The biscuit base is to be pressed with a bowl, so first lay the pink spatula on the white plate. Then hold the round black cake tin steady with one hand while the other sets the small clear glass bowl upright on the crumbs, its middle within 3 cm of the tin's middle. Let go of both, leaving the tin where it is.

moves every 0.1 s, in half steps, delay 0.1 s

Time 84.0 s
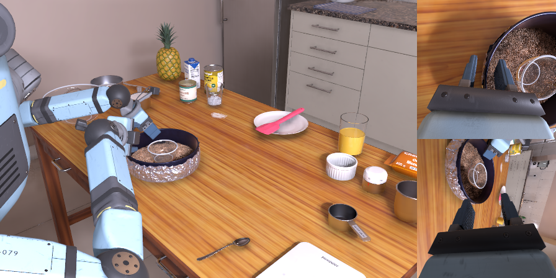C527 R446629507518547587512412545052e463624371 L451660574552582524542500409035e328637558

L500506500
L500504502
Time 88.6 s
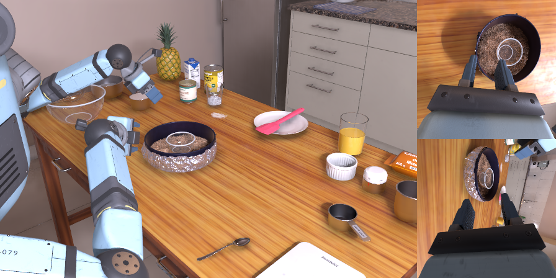C527 R446629507518547587512412545052e463624371 L455629576552582524543500410036e339631569

hold
hold
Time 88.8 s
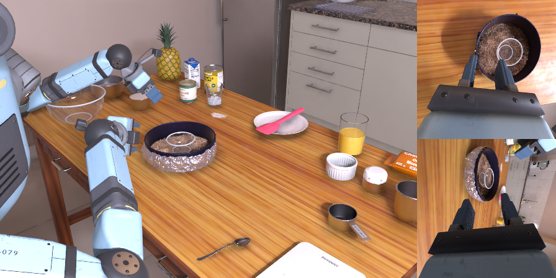C527 R446629507518547587512412545052e463624371 L455629576552582524543500410036e339631569

hold
hold
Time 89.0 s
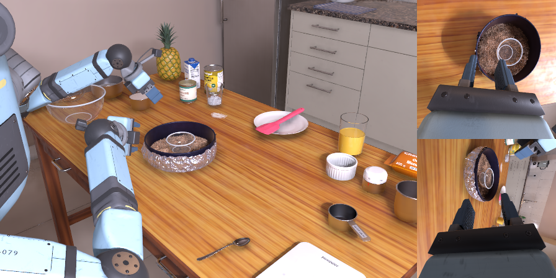C527 R446629507518547587512412545052e463624371 L455629576552582524543500410036e339631569

done
